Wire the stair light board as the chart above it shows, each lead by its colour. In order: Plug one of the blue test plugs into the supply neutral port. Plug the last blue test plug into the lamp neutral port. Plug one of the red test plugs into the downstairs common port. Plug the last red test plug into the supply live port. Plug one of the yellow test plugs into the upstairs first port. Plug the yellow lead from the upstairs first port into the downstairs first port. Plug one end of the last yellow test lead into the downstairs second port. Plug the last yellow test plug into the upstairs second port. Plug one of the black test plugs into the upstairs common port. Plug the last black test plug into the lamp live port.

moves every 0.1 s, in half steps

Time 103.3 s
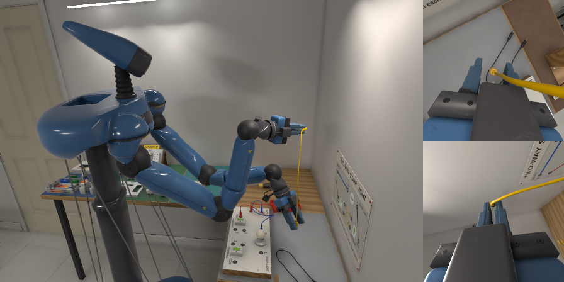C521 R580581482591516539487599492010e500647458 L577678466536583457424500435042e487648527

L489492511
L493494506
hold
L500500500
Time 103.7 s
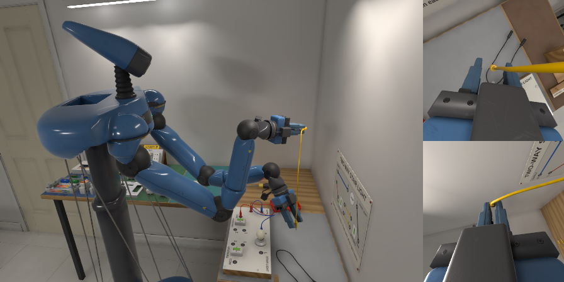C521 R580581482591516539487599492010e500647458 L575678467536583457424500435042e485650528

hold
hold
hold
L497498503500500500460
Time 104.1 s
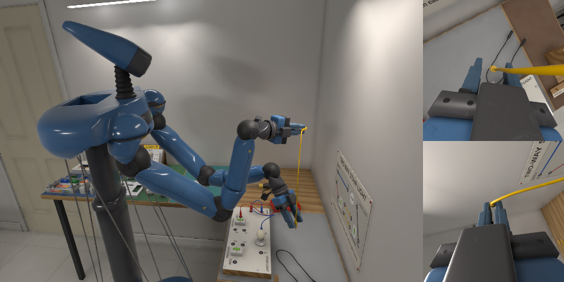C521 R580581482591516539487599492010e500647458 L575678467536583457424500435042e486650528

L496498505500500500460
L497500503500500500460
hold
hold
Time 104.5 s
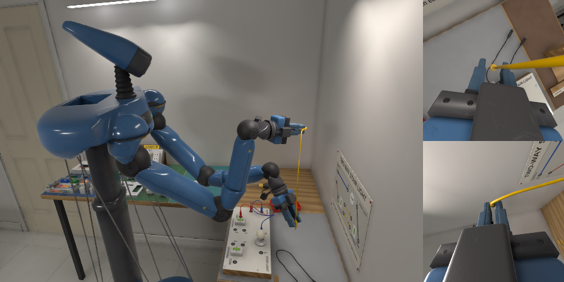C521 R580581482591516539487599492010e500647458 L575678468536583457424500435023e485650528

L500498500500500500470
hold
hold
hold
hold
